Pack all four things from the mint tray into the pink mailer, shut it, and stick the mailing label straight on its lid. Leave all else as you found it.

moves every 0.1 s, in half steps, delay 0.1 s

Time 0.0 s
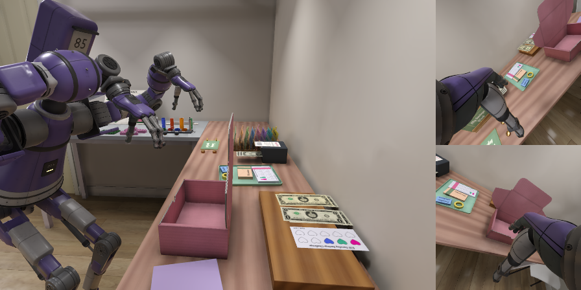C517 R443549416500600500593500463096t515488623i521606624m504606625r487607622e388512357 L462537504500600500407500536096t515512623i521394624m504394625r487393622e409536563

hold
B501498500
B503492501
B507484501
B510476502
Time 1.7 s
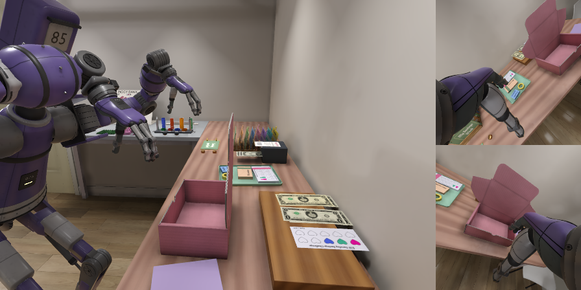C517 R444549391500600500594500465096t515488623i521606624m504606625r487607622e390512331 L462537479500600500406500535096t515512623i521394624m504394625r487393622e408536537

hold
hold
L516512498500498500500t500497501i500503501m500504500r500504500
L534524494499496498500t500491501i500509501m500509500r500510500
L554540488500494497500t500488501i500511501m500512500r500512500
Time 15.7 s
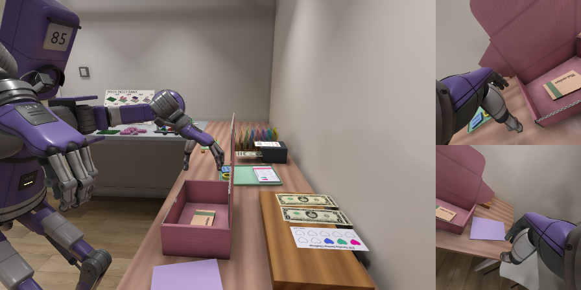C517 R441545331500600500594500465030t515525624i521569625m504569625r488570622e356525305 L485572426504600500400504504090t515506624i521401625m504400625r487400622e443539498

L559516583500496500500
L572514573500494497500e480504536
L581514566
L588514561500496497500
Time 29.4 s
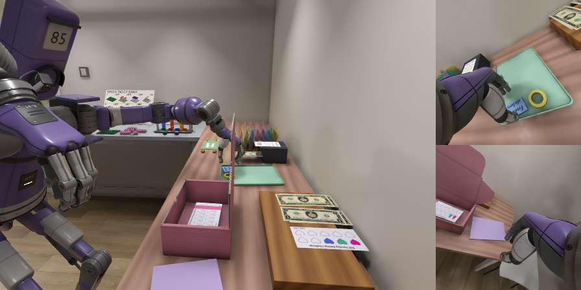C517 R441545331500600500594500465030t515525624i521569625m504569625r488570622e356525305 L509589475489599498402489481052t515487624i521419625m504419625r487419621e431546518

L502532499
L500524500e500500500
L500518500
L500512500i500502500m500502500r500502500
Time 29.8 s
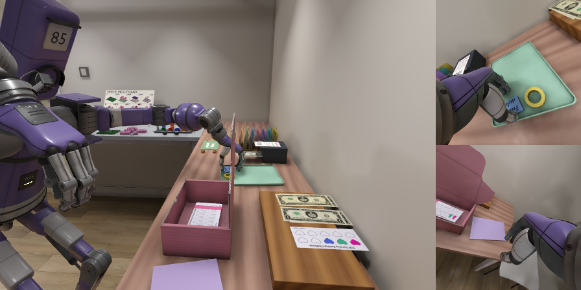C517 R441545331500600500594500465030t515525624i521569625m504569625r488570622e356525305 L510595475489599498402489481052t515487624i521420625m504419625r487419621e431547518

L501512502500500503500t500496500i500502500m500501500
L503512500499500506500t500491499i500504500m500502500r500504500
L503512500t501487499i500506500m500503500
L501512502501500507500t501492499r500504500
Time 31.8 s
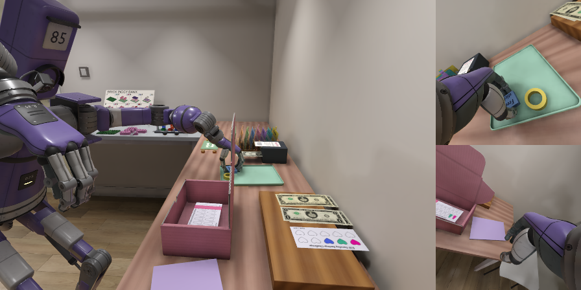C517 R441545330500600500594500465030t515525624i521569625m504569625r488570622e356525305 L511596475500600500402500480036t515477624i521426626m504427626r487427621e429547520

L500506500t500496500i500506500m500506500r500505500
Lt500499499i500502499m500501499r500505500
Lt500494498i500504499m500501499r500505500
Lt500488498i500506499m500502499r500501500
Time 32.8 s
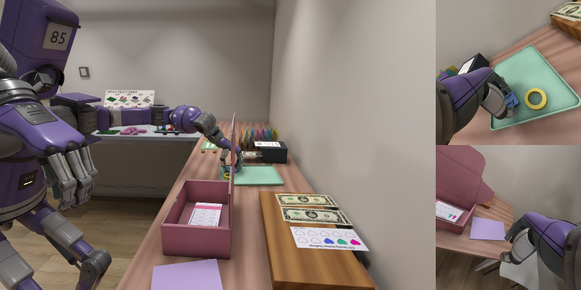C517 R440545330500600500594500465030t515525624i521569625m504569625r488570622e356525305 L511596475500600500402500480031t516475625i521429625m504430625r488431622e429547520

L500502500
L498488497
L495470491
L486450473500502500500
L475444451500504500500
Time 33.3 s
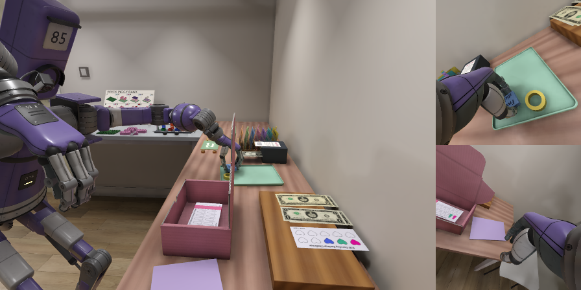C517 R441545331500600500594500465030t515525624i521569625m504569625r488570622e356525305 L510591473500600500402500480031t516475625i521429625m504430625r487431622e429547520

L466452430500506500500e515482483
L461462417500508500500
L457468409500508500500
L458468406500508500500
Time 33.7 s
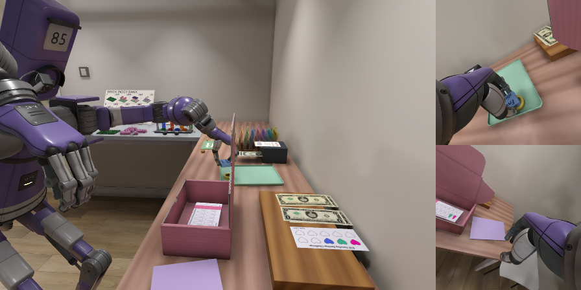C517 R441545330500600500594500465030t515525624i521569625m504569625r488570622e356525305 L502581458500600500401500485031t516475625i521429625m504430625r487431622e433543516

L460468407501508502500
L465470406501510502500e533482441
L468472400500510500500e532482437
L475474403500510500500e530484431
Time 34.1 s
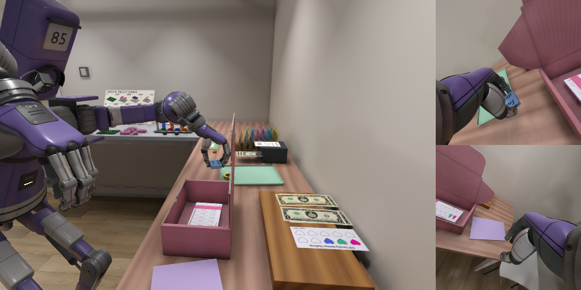C517 R441545330500600500594500465030t515525624i521569625m504569625r488570622e356525305 L494575437500600500400500492031t516475625i521429625m504430625r487431622e440541505

L479478398498510501500e530488421
L483482397498510501500e524484420
L486488397500510500500
L490488396500510500500
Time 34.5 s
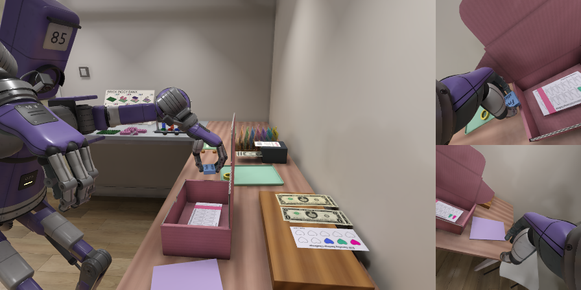C517 R441545330500600500594500465030t515525624i521569625m504569625r488570622e356525305 L490570414499600500400499499031t516475625i521429625m504430625r487431622e446538489

L490492396500510500500
L492492395499510498500
L493498399499508498500e499490410
L493504409499506498500e493488419
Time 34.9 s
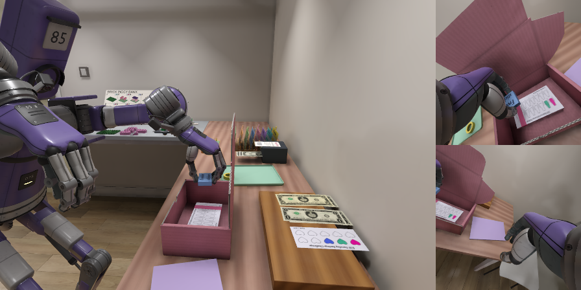C517 R441545330500600500594500465030t515525624i521569625m504569625r488570622e356525305 L488568391499600500400499507031t516475625i521429625m504430625r487431622e448536468

L495510435499504498500e493498442
L498514461
L501514484500502500500
L499508493
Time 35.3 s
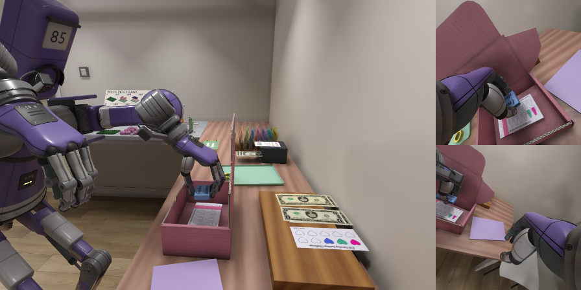C517 R441545330500600500594500465030t515525624i521569625m504569625r488570622e356524305 L487571379500600500400500509031t516475625i521429625m504430625r487431622e447535455

hold
hold
hold
L500518500
L500540500
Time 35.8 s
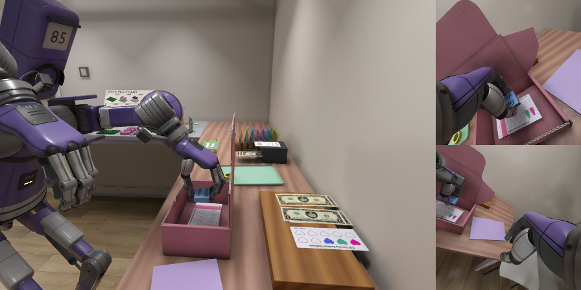C517 R441545331500600500594500465030t515525624i521569625m504569625r488570622e356524305 L487571378500600500400500510031t516475625i521429625m504430625r487431622e447536454

L500558500
L500564500
L500554500
L500538500
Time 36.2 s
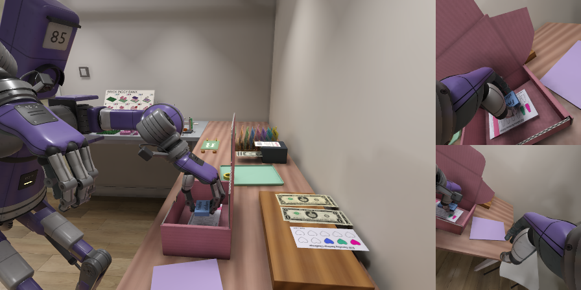C517 R441545330500600500594500465030t515525624i521569625m504569625r488570622e356524305 L487583378500600500400500510031t516475625i521429625m504430625r487431622e447542455

L500528500
L500522500t500490497i499505499r500502499
L500514500t500497500i500502500m500501500r500501500e501500502
Lt500501500i500499500m500499500r500499500
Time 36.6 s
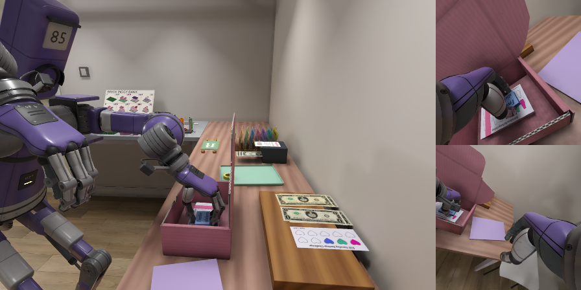C517 R441545330500600500594500465030t515525624i521569625m504569625r488570622e356525305 L487590378500600500400500510031t516476624i521429625m504430625r487432622e447546455

Lt500501500m500498500r500498500
Lt500502500i500498500m500498500r500498500
Lt500502500i500498500m500497500r500497500
Lt500507500i500495500m500495500r500493500
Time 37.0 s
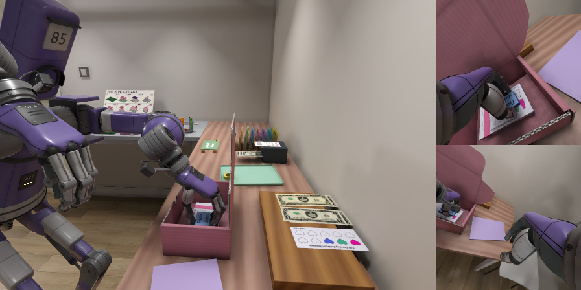C517 R441545330500600500594500465030t515525624i521569625m504569625r488570622e356525305 L487590378500600500400500510035t516477625i521427625m504428625r487429622e448545455

Lt500508500m500497500
Lt499507500i500498500m500498500
hold
hold
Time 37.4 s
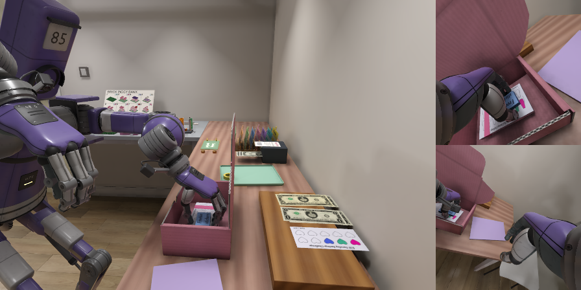C517 R441545330500600500594500465030t515525624i521569625m504569625r488570622e356525305 L487590378500600500400500510046t515484625i521423625m504424625r487423622e448545455

hold
L501480504t500499500i500501500
L501458512
L501442534500506500500t500498500
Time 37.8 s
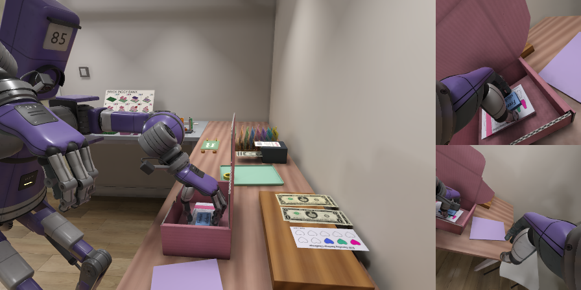C517 R441545330500600500594500465030t515525624i521569625m504569625r488570622e356525305 L487587379500600500400500510047t515485625i521423625m504424625r487423622e448545456

L502436562500516500500t500501500i500497500m500497500r500497500
L505446588500524500500t500504500i500495500m500495500r500495500
L506462602500532500500e496486619
L504478603501536502500e486494622
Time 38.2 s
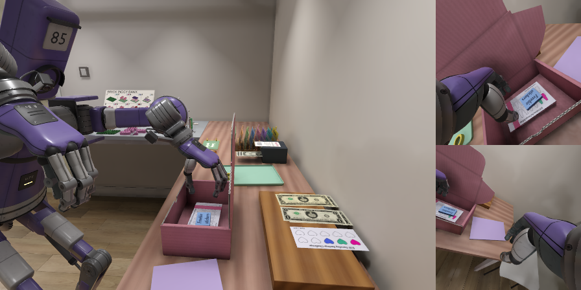C517 R441545331500600500594500465030t515525624i521569625m504569625r488570622e356525305 L487575394500600500403500523051t515486625i521420625m504420625r487419622e449540470

L502484600501538502500e477502617
L504490596501538502500e471508603
L506494596498536501500e465510598
L511502593498536501500e462512588
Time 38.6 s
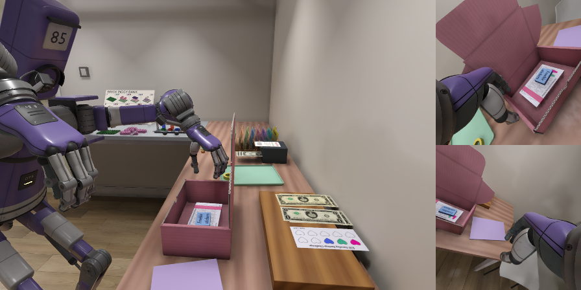C517 R441545330500600500594500465030t515525624i521569625m504569625r488570622e356525305 L488572418500600500415500553054t515488625i521419625m504419625r487418622e442541501

L516506589501538502500e462510572
L526512589501538502500e464510561
L536518589500538500500
L543524588500538500500
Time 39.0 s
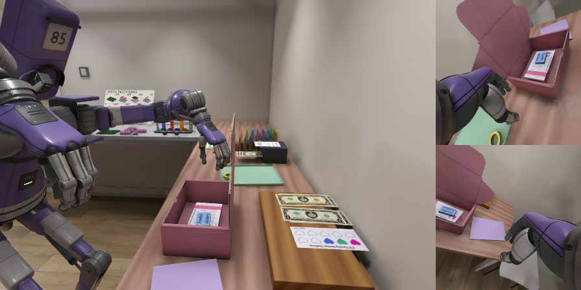C517 R441545330500600500594500465030t515525624i521569625m504569625r488570622e356525305 L492574435500600499431500572054t515488625i521419625m504419625r487418622e436542512

L549528586502536499500
L554530582502534499500
L553532575500530500500
L538530549500520500500
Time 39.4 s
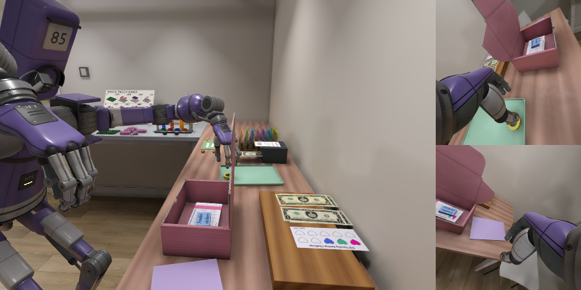C517 R441545331500600500594500465030t515525624i521569625m504569625r488570622e356525305 L505581456500600499454501589054t515488625i521419625m504419625r487418622e434547515

L521528527503510500500
L510518513
L505510506502502499500
hold
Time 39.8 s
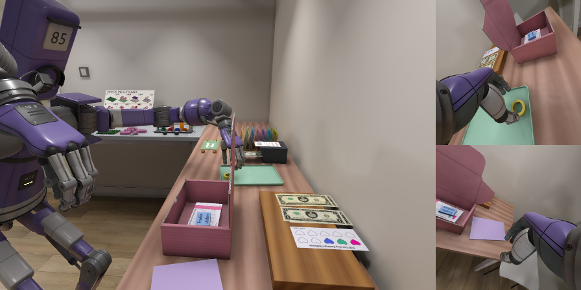C517 R441545330500600500594500465030t515525624i521569625m504569625r488570622e356525305 L508585460500600500459500591054t515488625i521419625m504419625r487418622e435548513

L500500500
hold
hold
L497512500500510500500
L496528498500520500500
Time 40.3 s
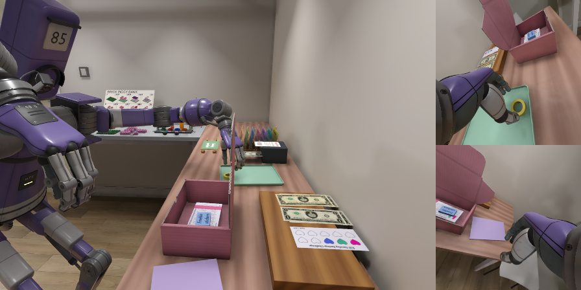C517 R441545330500600500594500465030t515525624i521569625m504569625r488570622e356525305 L508585460500600500460500592054t515488625i521419625m504419625r487418622e435548513

L496540498500522500500e507506489
L496544498500520500500e507508489
L497536500500512500500
L499528498
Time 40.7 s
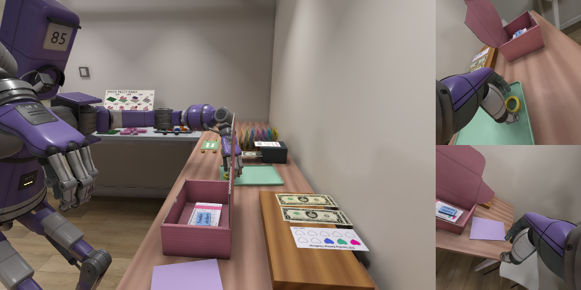C517 R441545330500600500594500465030t515525624i521569625m504569625r488570622e356525305 L507594460500600500474500597054t515488625i521419625m504419625r487418622e436551511

L500514500
hold
Lt500496500i500503500m500503500r500503500
Lt500494500i500505500m500505500r500505500
Lr500505500
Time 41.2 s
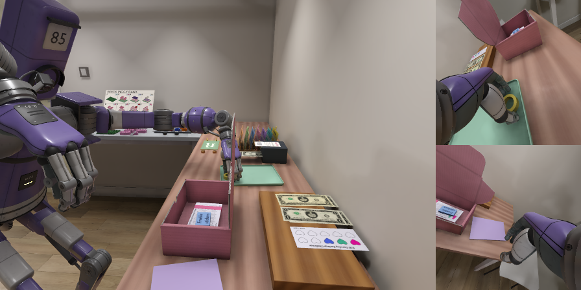C517 R441545330500600500594500465030t515525624i521569625m504569625r488570622e356525305 L507596459500600500475500597054t515488625i521419625m504419625r487418622e436551510

Lt500495500i500505500m500505500r500505500
Lt500495500i500505500m500505500r500505500
Li500505500m500505500r500505500
Lt500495500i500505500m500505500r500506500
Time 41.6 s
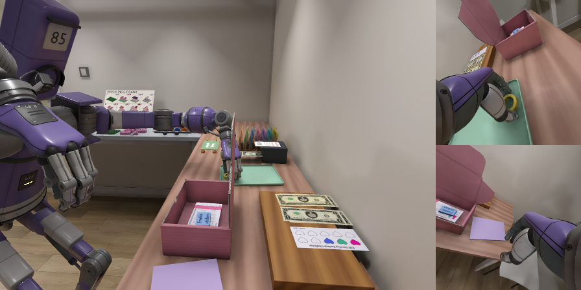C517 R441545330500600500594500465030t515525624i521569625m504569625r488570622e356525305 L507596460500600500475500597044t515484625i521425625m504426625r487425622e436551510

Lt500495500i500505500m500505500r500506500
Lt500499500i500506500m501500500r500505500
Li500506500r500506500
Lt500497500i500501500m500501500
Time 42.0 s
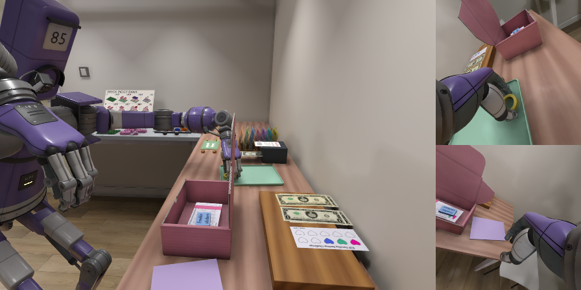C517 R441545330500600500594500465030t515525624i521569625m504569625r488570622e356525305 L507595460500600500475500597038t515483625i521430626m504430626r487432622e436551510

Lt500491498i500503499m500503499
Lt501485497i500505498m500504499
Lt501484497i499507498m500505499
Li499508498
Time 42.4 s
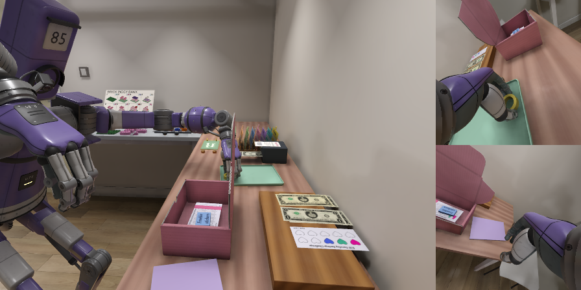C517 R441545330500600500594500465030t515525624i521569625m504569625r488570622e356525305 L507596460500600500475500597035t515480624i521431625m504429625r487436622e436551510

L500504500
hold
hold
L499486498
L496468495
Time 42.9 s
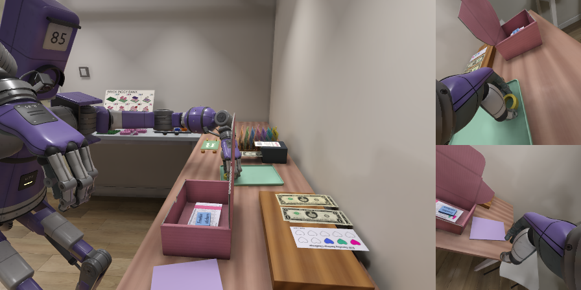C517 R441545330500600500594500465030t515525624i521569625m504569625r488570622e356525305 L507596459500600500475500597035t515480624i521431625m504429625r487436622e436551510

L487448480500492500500t500489498i500507498
L475440464500482500500t500491499i500506499
L465446451500472500500t500490498
L460458442500466500500t500488498
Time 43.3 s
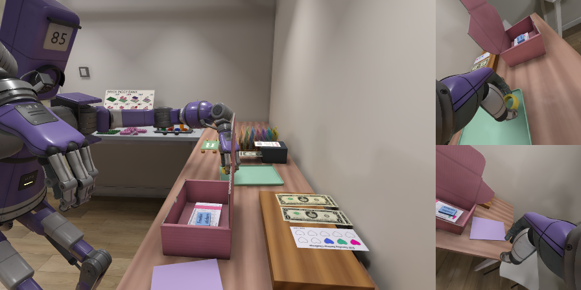C517 R441545330500600500594500465030t515525624i521569625m504569625r488570622e356525305 L503584454500600500466500594035t515481624i521431625m504430626r487436622e434547514

L460468442500466500500t500486497i500507498
L463470443498466501500
L467474442498464501500m500506498e505482494
L473476442500464500500t501487498e509480488
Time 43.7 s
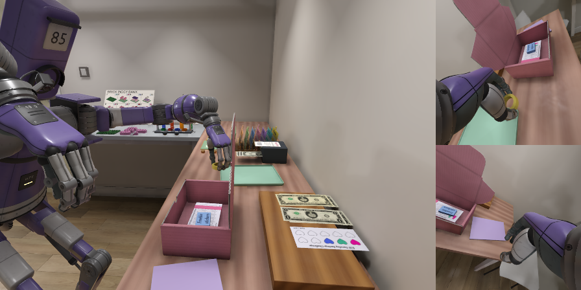C517 R441545331500600500594500465030t515525624i521569625m504569625r488570622e356525305 L495578442500600500445500584035t515480624i521431625m504429626r487436622e433545515

L475476438500464500500
L479480438498464501500
L484482437498462501500
L487484434500462500500
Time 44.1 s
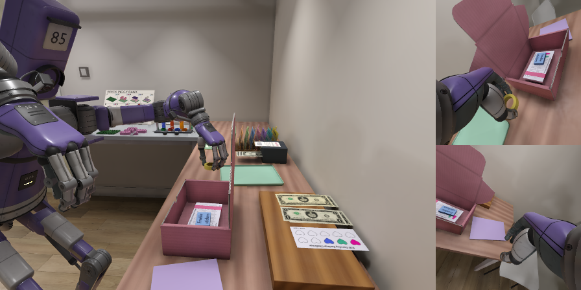C517 R441545330500600500594500465030t515525624i521569625m504569625r488570622e356525305 L490573429500600500425500566035t515481624i521431625m503430625r487436622e437542510

L491488433500464500500
L494490431500464500500
L498492428500464500500e527480421
L498492426499464498500
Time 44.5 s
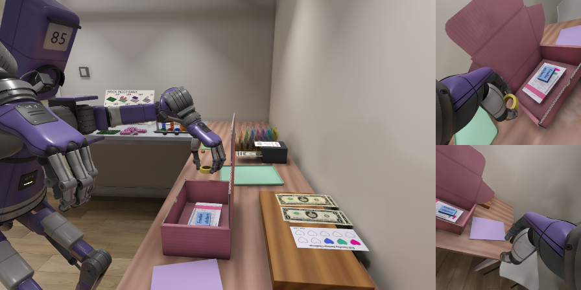C517 R441545330500600500594500465030t515525624i521569625m504569625r488570622e356525305 L488570415499600500410500543035t515481624i521431625m503430625r487436622e444539496

L500496424499466498500
L500500422500468500500
L502510440500476500500
L500514464500484500500
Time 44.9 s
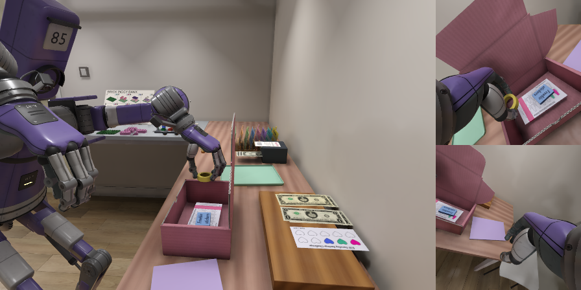C517 R441545331500600500594500465030t515525624i521569625m504569625r488570622e356525305 L488569398500600500402500518035t515481624i521431625m503430625r487436622e448536476

L501512484500492500500
L499508493500496500500
L500504497
hold
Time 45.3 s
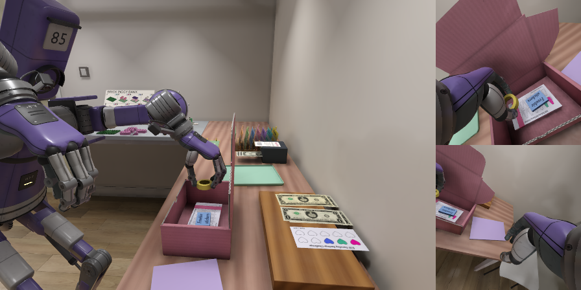C517 R441545331500600500594500465030t515525624i521569625m504569625r488570622e356525305 L488572393499600500400499510035t515481624i521431625m503430625r487436622e449537469

hold
L500518500t499486498i499507499m501506498
R503498500 L500538500e501514504
R518492507503500498500 L501558502e501522507
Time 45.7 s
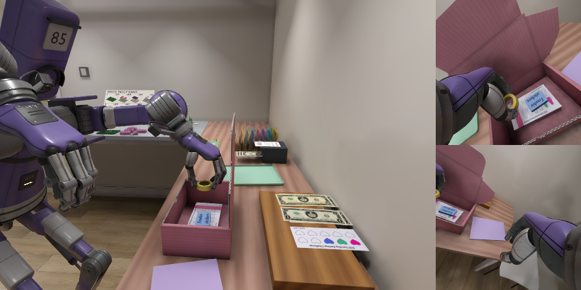C517 R441545330500600500594500465030t515525624i521569625m504569625r488570622e356525305 L488574393499600500400499510035t515481625i521431625m504430625r487436622e449538469

R534484514506500495500 L501564502
R554474524512498493500 L500554500
R572464530517498489500 L499538498
R580458534520498487500 L500528500
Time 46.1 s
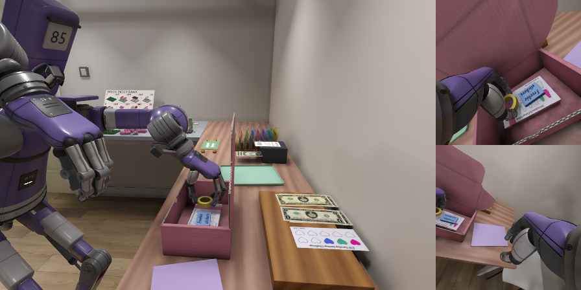C517 R448541334503600505594499465030t515525624i521569625m504569625r488570622e362523307 L488585393499600500400499510035t514481625i521431625m504430625r487436622e449543470

R576460532522498486500 L500522500t501491499i500504499m500504499
R549476520514500489500 L500514500t500497500i500502500m500501500
R516492505 Lt500501500i500499500m500499500r500499500
Lt500501500i500498500m500498500r500498500
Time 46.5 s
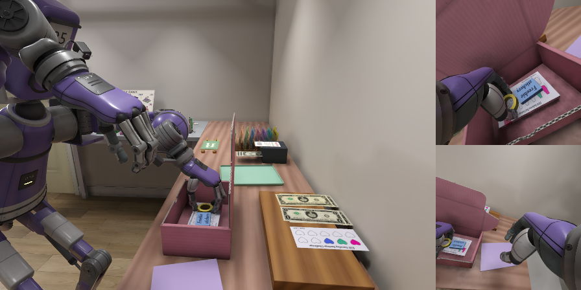C517 R463534341511597519594496466030t515525624i521569625m504569625r488570622e373522312 L488590393500600500400500510036t514482625i521431626m504429626r487436622e449546470

Lt500501500i500498500m500498500r500497500
R500502500 Lt500502500i500497500m500497500r500497500
Lt500505500i500492500m500494500r500493500
Lt501508500i500488500m500490500r500486500
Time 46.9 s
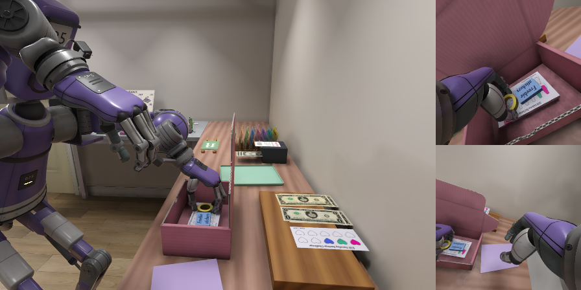C517 R463534341512597519594495466030t515525624i521569625m504569625r488570622e372522312 L488590393500600500400500510039t514483625i521429625m504427625r487434622e449546470

Lt501508499i500488499m500491499r500489500
Lt501503499m500493499r500492500
Lt500498500i500495500m500496500
Li500498500
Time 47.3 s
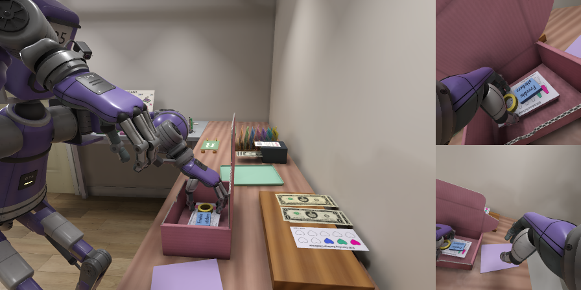C517 R463534340512597519594495466030t515525624i521569625m504569625r488570622e372522312 L488590393500600500400500510058t515490624i521417625m504418625r487421622e449546470

Li500500501m500499501
Li500502500m500500501
Lt500499500i500504501m500501501
R507496502502498499500 L500498500i500504500m500501501
R537482515511498494500 L500484500500500500500i500503500m500502500
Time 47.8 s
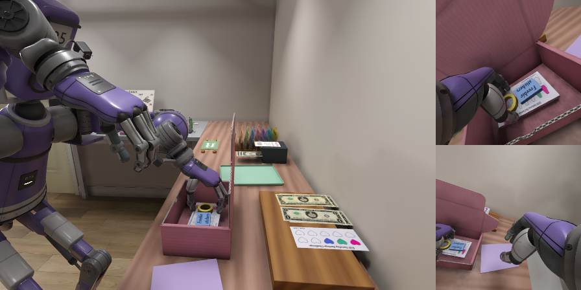C517 R463534340512597519594495466030t515525624i521569625m504569625r488570622e373522312 L488590393500600500400500510055t515487625i521418626m504417625r487419622e449546470

R568466529520498487500e542492528 L500466500499502498500
R584460536525498483500e548490536 L496448501492508499500m500502500
R585458535525498483500 L491436502484514499500t500498500i500503500m500503500r500503500e499476534
R585458535525498483500 L486438501480518498500t500492500i500508500m500508500r500509500e496480544
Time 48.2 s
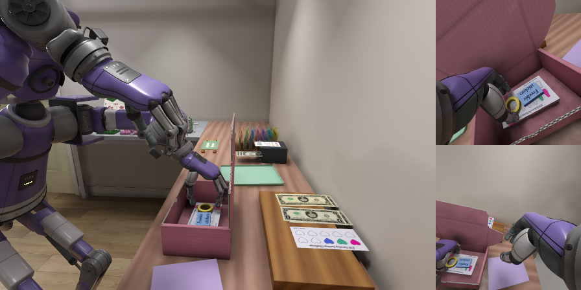C517 R478526347520592534594492467030t515525624i521569625m504569625r488570622e383520320 L487582393500600496401501514052t515487625i521420625m504419626r487419622e449542474

R587458537525498483500 L477444500478522497500t500496500i500504500m500505500r500506500e495490549
R585462535521498484500 L469454499476522498500t500495500i500502500m500502500r500505500
R576464532517500487500 L463458498476520498500t500499500i500502500m500502500r500503500
R555470526513500490500 L468466497483516498500t500496500i500505500m500505500r500504500
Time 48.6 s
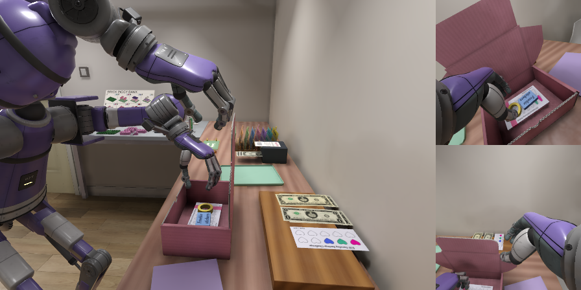C517 R495518354527583548594488467030t515525624i521569625m504569625r488570622e393519330 L483571392501598481404506527042t515482625i521425625m504425625r487426622e448541482

R535482516508500494500 L476478498489510499500t500495500i500505500
R521490507 L485486497493506501500t500497500i500501500m500501500
R511494501 L493494498t500492498i500504499m500502499
R504496502500500497500 Lt500498500i500501500m500501500
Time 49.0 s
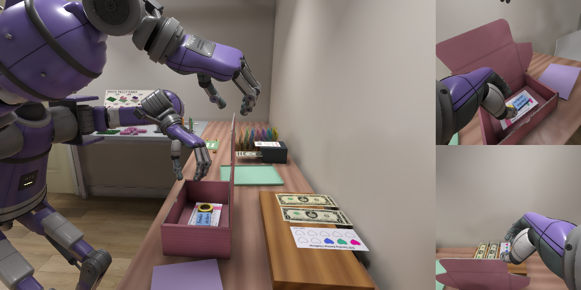C517 R504514358531578554593486466030t515525624i521569625m504569625r488570622e400516341 L477565391500596471407510534033t515477625i521429625m504429625r487430622e447541487

L500500500t500495499i500504500m500503500
Lt500502500i500499500m500501500
Lt500502500
hold
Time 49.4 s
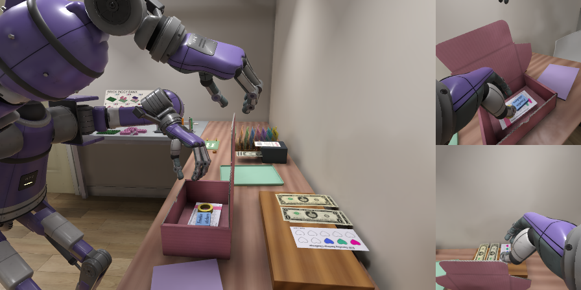C517 R504513359532578554593485466030t515525624i521569625m504569625r488570622e400516341 L477565391500596471407510534027t515473624i521432625m504431625r487430622e447541487

B499497504
B498490512
R499500498 L499498498499502498500 B497482520
B497476527
